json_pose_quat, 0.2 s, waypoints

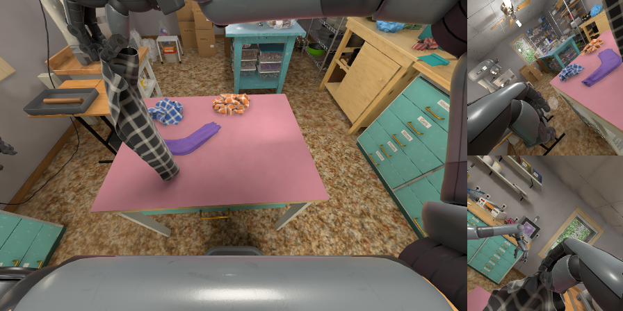R 438 238 577, -1 50 -87, -3 87 50, 0, tips 15 45 121, 24 58 124, 6 59 125, -13 52 121. L 374 663 335, 25 -5 -97, -96 15 -25, 30, tips 17 -23 123, 26 -70 125, 6 -70 125, -15 -70 121. Base. Head 0 54. Camera 123 1 701, 58 0 -81, 0 -100 0
{"right": {"position": [0.438, 0.238, 0.577], "rotation": [0.002, 0.015, -0.966, -0.259], "gripper": 0.000, "thumb": [0.015, 0.045, 0.121], "index": [0.024, 0.058, 0.124], "middle": [0.006, 0.059, 0.125], "ring": [-0.013, 0.052, 0.121]}, "left": {"position": [0.374, 0.663, 0.335], "rotation": [0.078, -0.643, 0.755, -0.102], "gripper": 0.030, "thumb": [0.017, -0.023, 0.123], "index": [0.026, -0.070, 0.125], "middle": [0.006, -0.070, 0.125], "ring": [-0.015, -0.070, 0.121]}, "base": [0.000, 0.000, 0.000], "head": [-0.001, 0.950]}

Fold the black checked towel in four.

{"right": {"position": [0.440, 0.229, 0.563], "thumb": [0.021, 0.071, 0.107], "index": [0.023, 0.038, 0.115], "middle": [0.006, 0.049, 0.120]}, "left": {"position": [0.374, 0.662, 0.334], "rotation": [0.078, -0.638, 0.760, -0.102], "index": [0.025, -0.070, 0.125], "ring": [-0.015, -0.071, 0.121]}}
